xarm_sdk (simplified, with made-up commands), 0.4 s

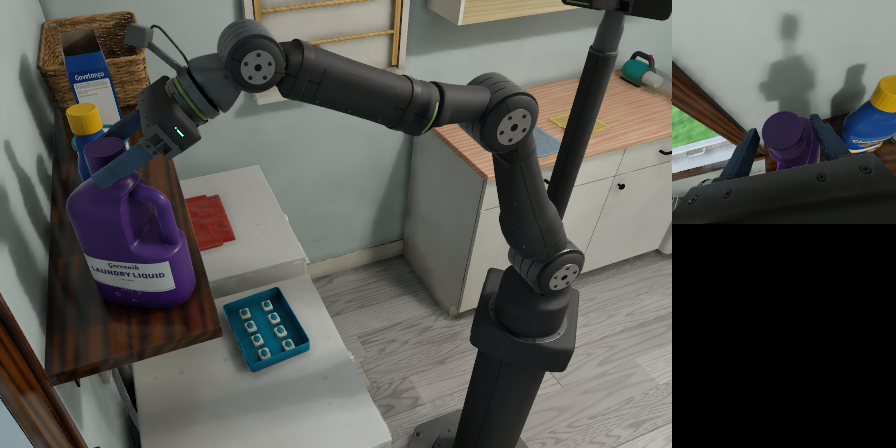R 540 -571 1426, 59 -65 -48, -74 -67 0, 73. Camera 953 -85 1779, -72 -30 -63, -39 92 0
arm.set_servo_cartesian([540.1, -570.5, 1426.0, -179.7, -61.6, -48.0])
arm.set_gripper_position(564)

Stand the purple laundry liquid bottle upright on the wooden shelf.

arm.set_servo_cartesian([500.1, -526.6, 1441.0, -179.7, -61.6, -48.0])
